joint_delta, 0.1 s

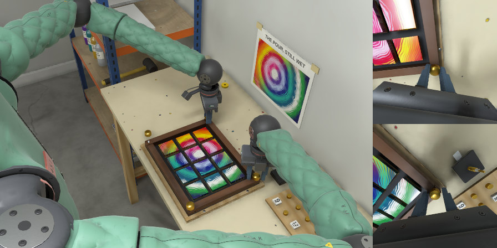R joints 77 32 -101 101 -105 75 19, 729 -47 46, 0 0 -100, 81 -59 0, 35. L joints 75 50 -97 102 75 -74 -148, 748 261 47, 0 0 -100, 40 92 0, 24. Torso joints 780. Base. Camera 144 -589 1029, 37 61 -70, 85 -52 -1

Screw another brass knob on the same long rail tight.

R500500500500500500500467 L500500500500501499496515 B500500500
